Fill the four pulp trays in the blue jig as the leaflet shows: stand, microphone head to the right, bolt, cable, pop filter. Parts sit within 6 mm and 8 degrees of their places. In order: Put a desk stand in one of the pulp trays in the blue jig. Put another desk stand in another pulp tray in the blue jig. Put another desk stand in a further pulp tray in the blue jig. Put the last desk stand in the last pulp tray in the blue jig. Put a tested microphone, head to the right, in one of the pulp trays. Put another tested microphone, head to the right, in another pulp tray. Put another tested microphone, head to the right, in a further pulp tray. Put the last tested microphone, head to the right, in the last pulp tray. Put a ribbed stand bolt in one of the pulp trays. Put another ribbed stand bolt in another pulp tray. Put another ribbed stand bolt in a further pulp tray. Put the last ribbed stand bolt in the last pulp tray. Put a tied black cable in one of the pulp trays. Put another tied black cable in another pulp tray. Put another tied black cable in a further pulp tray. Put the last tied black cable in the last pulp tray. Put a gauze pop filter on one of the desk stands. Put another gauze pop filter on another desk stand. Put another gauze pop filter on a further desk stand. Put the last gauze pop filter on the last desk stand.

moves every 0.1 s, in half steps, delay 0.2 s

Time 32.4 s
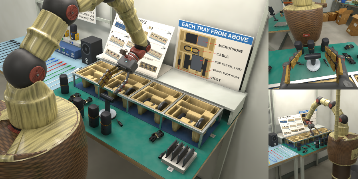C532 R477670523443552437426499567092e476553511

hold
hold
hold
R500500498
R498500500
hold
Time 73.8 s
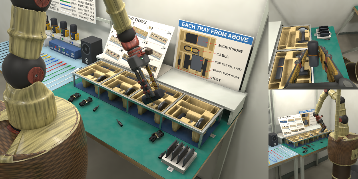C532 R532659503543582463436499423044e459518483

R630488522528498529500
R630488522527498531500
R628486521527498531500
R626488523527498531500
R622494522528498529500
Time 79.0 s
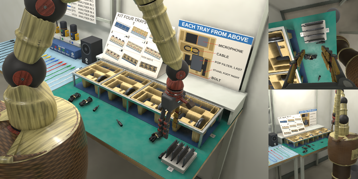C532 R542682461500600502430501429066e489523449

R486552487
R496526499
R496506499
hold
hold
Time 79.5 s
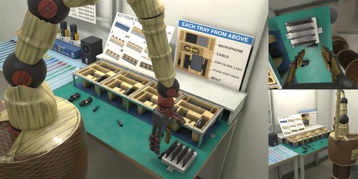C532 R536695454500600500429500430066e494529447

hold
hold
R502522500500502500500
R502544500500504500500
R500554500
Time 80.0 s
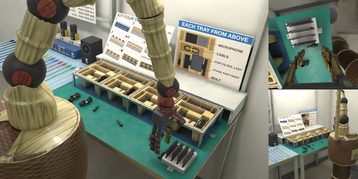C532 R536694454500600500429500430066e494529447

R502542502500502500482
R498522502
R496506499
hold
hold
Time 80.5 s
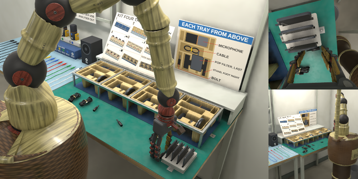C532 R537705455499600500427500431066e501538448

hold
hold
hold
hold
R500498500500500498493
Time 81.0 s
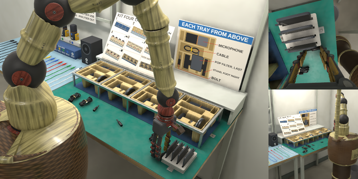C532 R537705454499600500427500431053e501538448

R500494500500500498504
R500476500
R498450502
R497414506
R500392514
R508390538500502502500
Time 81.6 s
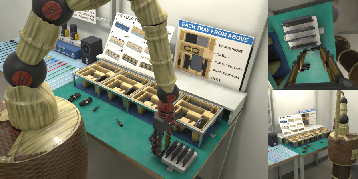C532 R537699455501600500427501431052e498534448

R519404566
R529434594500502502500
R536462613
R536484622502502500500
R536490622502502500500
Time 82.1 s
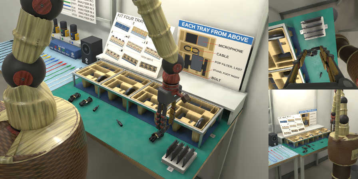C532 R542677470500600499426500432052e486520452

R533492617
R530494611502502500500
R524496587
R516496561502502498500
R507496530
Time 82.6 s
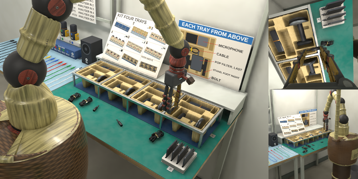C532 R551675499499600499425499434052e489526467

hold
R498496500
hold
R498500502
R497512506
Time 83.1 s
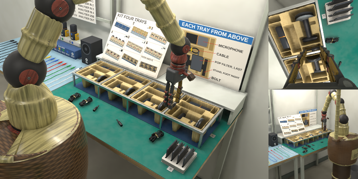C532 R553675504500600500425500434052e489528471

R497528508
R497534506
R498530502500500500512
R498514500
R496504499
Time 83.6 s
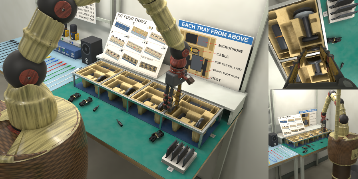C532 R553681506500600500425500434052e492532473

hold
Re509500506
hold
R496494499
R494474499
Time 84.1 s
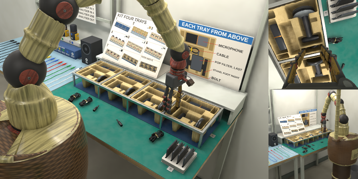C532 R553682506500600500425500434064e493533473

R486454498500502500462
R452450496502506498500
R410466495500510500500
R380490492500512500500
R371508493500512500500
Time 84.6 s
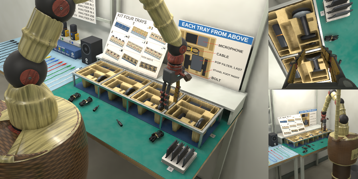C532 R547675505500600501423501436063e488527472

R368520492500512502500
R369520492500512502500
R369520492500514502500
R372526491500512502500
R388544491502510502500
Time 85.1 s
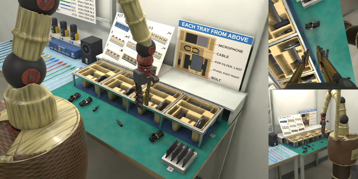C532 R515679504501600500416501445026e473518472

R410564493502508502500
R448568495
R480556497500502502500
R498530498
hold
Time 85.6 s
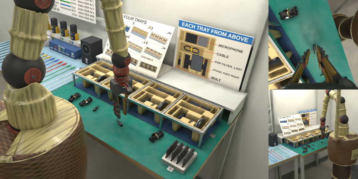C532 R493692502501600500413501451026e468522480

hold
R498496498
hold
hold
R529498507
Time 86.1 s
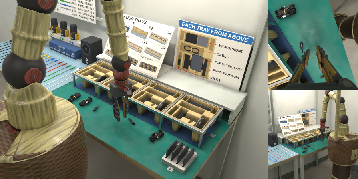C532 R493695502500600500412500452026e470525481

R557496512500498500500
R570494516
R563494513
R537496506
R514496500
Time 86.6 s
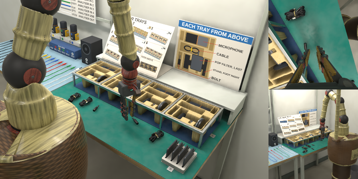C532 R503695505500600500413500451026e474527481

hold
hold
R508510501505500493496
R520524501508500487500
R520534499508502487500
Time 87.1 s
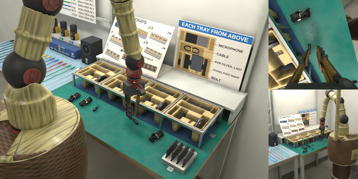C532 R507694505500600500413500451026e476528481

R514534500506502491500
R506534501
R502528500500500498477
R502516500500500498500
hold
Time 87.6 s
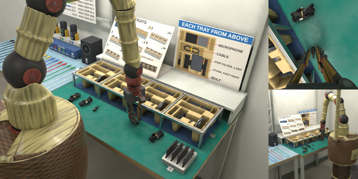C532 R511704506508600505413509452021e480534483

hold
hold
hold
R498492498
R495472495500500502500
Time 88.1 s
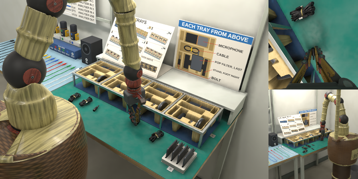C532 R511705506508600505413510452012e481536483

R491444492
R491412492497504504500
R493390495497512504500
R498386514497532506500
R501400533499550506500
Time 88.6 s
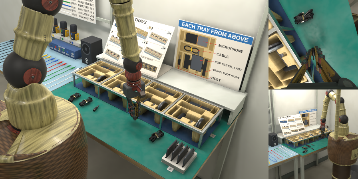C532 R510696505507600504412508453012e476528480

R506436552499566506500
R506472562499572506500
R507494566501576506500
R507494566501574506500
R506492562503574505500
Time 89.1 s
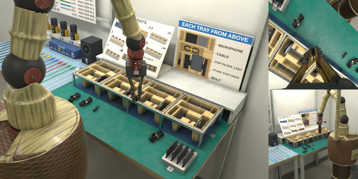C532 R510676514505600500400505495012e467517477

R505492558503570505500
R505494545504558503500
R505494533504540503500
R501498516502522502500
R501496504502508500500
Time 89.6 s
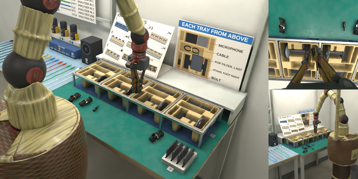C532 R512675530501600499416501554012e468521485

hold
R498496498
R498500498
R500514500
R502528500
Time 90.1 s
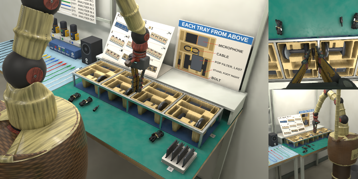C532 R512675532500600500421500561012e468522485

R500534500
R500530500500500500510
R500514500
hold
hold
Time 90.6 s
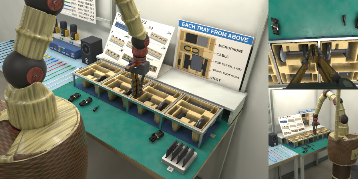C532 R513682533500600500421500561012e471526489

hold
hold
R500494498
R498478498
R490458498500498500504
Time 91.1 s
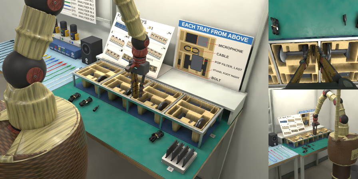C532 R513682533500600500421500561022e471527489

R460452497502494500500
R424462495502488500500
R394490492500486500500
R383510497500484500500
R377522496500486500500
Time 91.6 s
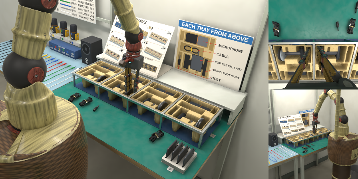C532 R505675532500600501419499558026e464520485

R379522496500486502500
R379522494500484502500
R384528493500484502500
R400548493500488502500
R426566496502492502500
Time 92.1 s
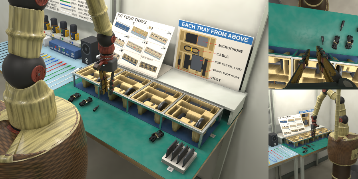C532 R475679532501600500412501547026e450517488

R460568497502494502500
R486552498
R499528496
hold
hold
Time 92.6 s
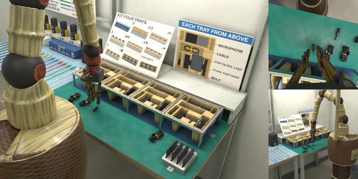C532 R459694531501600500408501540026e445526498

hold
hold
hold
R502498498
R505496497
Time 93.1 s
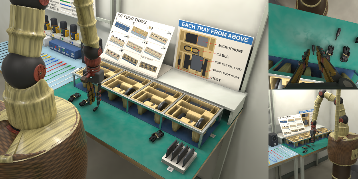C532 R459695531500600500408500540026e446526499

hold
hold
hold
R496520497
R494542499500498500500
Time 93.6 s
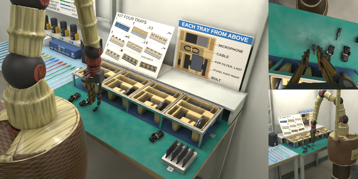C532 R459695531500600500408500540026e446526499

R496552497
R500540500
R500522498
hold
R499500496500500500490
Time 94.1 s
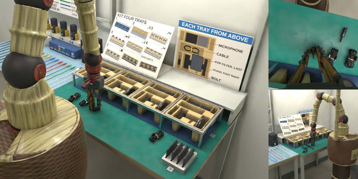C532 R459705531500600500408500539026e448534505

R499498494500500500490
R499498496500500500475
hold
hold
hold
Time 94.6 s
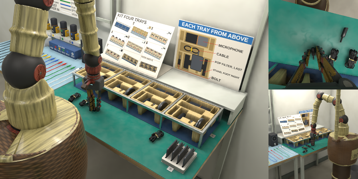C532 R459705531500600500408500540021e448535505

hold
hold
hold
hold
R500494498
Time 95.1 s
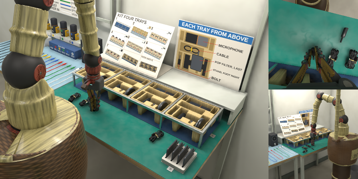C532 R459705531500600500408500540012e448535505

R500476498
R500454498
R502422500500502500500
R505400507500506500500
R515390529500510500500
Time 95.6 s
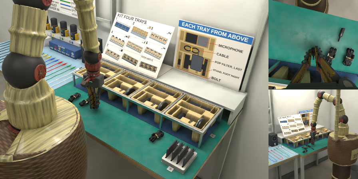C532 R459701531500600500408500540011e447531503

R524400551500514502500
R537426581498518502500
R544456599498520500500
R547478605500520500500
R544488599502520500500
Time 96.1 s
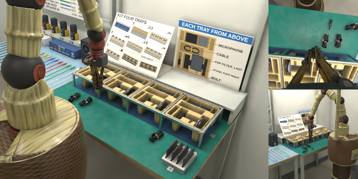C532 R464677543500600500413500550011e443518492

R534490573502516500500
R523492546502510498500
R511494522
R503496507502502498500
hold
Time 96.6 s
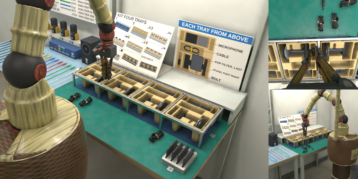C532 R473675562500600499420500561011e447524501

hold
R503514496
R505528497
R505536497
R504528499502500500511
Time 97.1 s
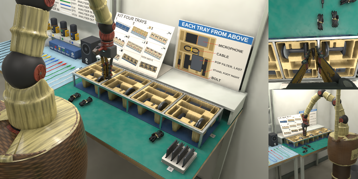C532 R473677563500600500421500561011e447525502

R500516498
hold
R498496498500500500500
hold
R500498498
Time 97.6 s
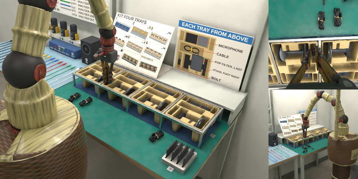C532 R474682564500600500421500561015e449529505

R501496496
R501478496
R495460491500500500504
R470458475
R438476449
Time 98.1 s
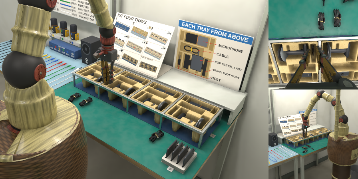C532 R474680564500600500421500561022e449528505

R416506433
R409528428
R409542428
R409542428500502502500
R409542428
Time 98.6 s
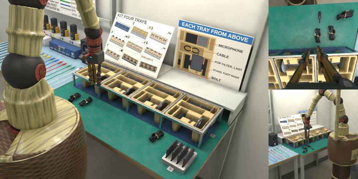C532 R456680550501600500421500561026e440521498

R409540426
R411538428
R418534434
R436528447
R457518464
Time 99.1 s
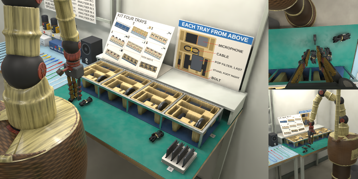C532 R433691532501600500422501562026e429522498

R479508482
R493500493
hold
hold
hold
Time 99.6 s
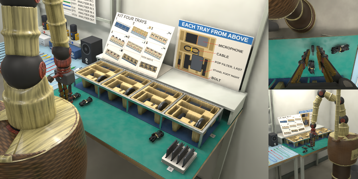C532 R425695526500600500422500562026e423524500

hold
R498496498
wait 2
R500496498
hold
R500500498
R503520496502502500500
R505540497502504500500
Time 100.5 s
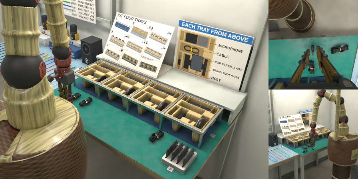C532 R425695526500600500422500562026e423524499

R507548497
R504540499500502500474
R501524496
hold
hold
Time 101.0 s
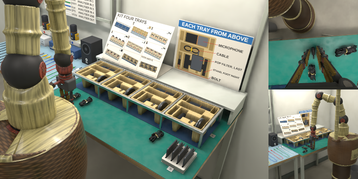C532 R426705526500600500423500564026e424532506

hold
hold
hold
hold
hold
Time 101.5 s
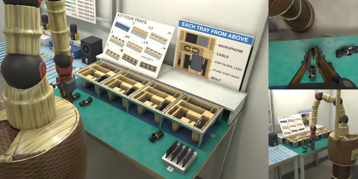C532 R426705526500600500423500564012e424533507

hold
R500492498
R500474498
R500450500
R503420509
